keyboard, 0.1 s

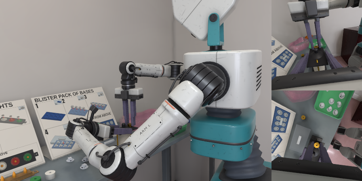R -39 312 1062, 0 100 0, 87 0 -50, 24. L -72 332 1026, 65 26 72, 74 0 -67, 72. Base. Camera 439, -1 15 99, 100 4 0

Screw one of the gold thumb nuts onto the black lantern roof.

R> e12 x14 L> x10
